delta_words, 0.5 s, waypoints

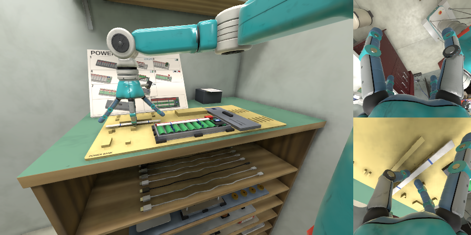R -139 150 373, 0 100 0, 30 -1 -96, 16, tips 0 -14 123, 95 0 110, 0 15 123, -94 0 110. L -422 -255 -52, 0 100 0, 75 0 66, 126, tips 0 73 123, 73 0 123, 0 -73 123, -73 0 123. Base. Head -41 21. Camera 176, 0 35 94, 100 0 0

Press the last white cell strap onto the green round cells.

R right 0 close 16t500508500i502500498m500491500r498500498 B500500500 E500500
